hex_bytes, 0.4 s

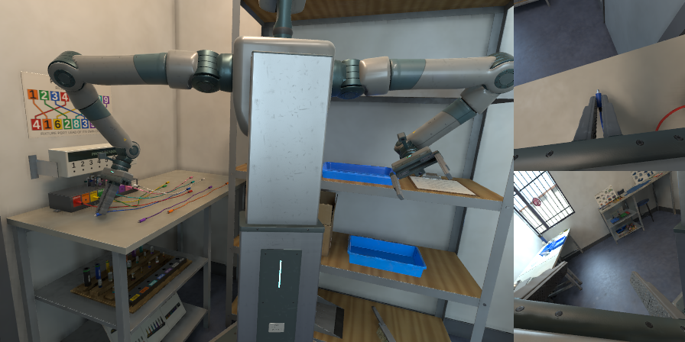R 508 188 803, -25 33 -91, -69 60 41, 128. L -577 387 999, -24 87 -43, -87 0 49, 10. Base. Camera 1235, 1 20 98, 100 -4 0

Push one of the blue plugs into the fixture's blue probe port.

8018027FC8008008000006659DD6536407F8B22FF4800800800
